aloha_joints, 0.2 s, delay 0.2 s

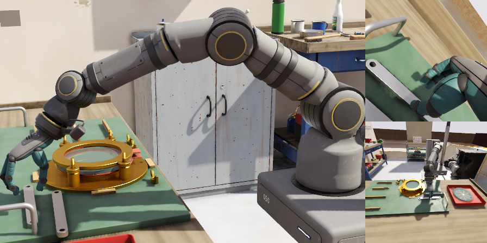R joints 3 48 -21 70 47 33 -46, 657 -128 61, 2 0 -100, 100 1 2, 32, tips 12 17 104, 18 61 105, 4 62 105. Torso joints 529. Base. Camera 645 873 476, -28 -92 -29, -95 30 -1
[0.057, 0.840, -0.366, 1.223, 0.812, 0.576, -0.806, 0.39, 0.012, 0.017, 0.104, 0.018, 0.061, 0.105, 0.004, 0.062, 0.105, 0.529, 0.000, 0.000, 0.000]

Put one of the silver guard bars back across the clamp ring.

[0.090, 0.879, -0.312, 1.240, 0.846, 0.519, -0.874, 0.39, 0.012, 0.017, 0.104, 0.018, 0.062, 0.105, 0.004, 0.062, 0.105, 0.529, 0.000, 0.000, 0.000]
